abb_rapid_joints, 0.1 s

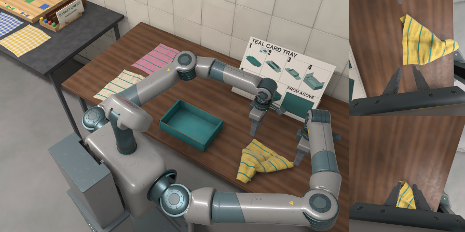R joints 111 55 -104 95 -78 92 -66, 613 -391 94, 0 1 -100, -97 -25 0, 40. L joints 107 -9 -98 66 109 -87 -5, 603 -173 94, -1 0 -100, -98 -21 1, 40. Torso joints 508. Base. Camera -228 -602 1257, 41 49 -77, 73 -68 -4
T_ROB_R: MoveAbsJ [111.4,55.2,-104.2,94.8,-77.8,92.2,-66.1], vmax, fine, tool0;
T_ROB_R: g_MoveTo 39.8;
T_ROB_L: MoveAbsJ [106.7,-8.7,-97.9,65.9,109.5,-87.5,-4.9], vmax, fine, tool0;
T_ROB_L: g_MoveTo 40.3;
Set_torso [508.2];
Set_base [0.0,0.0,0.0];

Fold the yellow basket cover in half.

T_ROB_R: MoveAbsJ [111.3,55.9,-104.4,94.7,-78.1,92.1,-64.3], vmax, fine, tool0;
T_ROB_L: MoveAbsJ [106.3,-10.2,-98.1,63.8,109.1,-87.1,-5.6], vmax, fine, tool0;
Set_base [-0.1,-0.1,0.0];
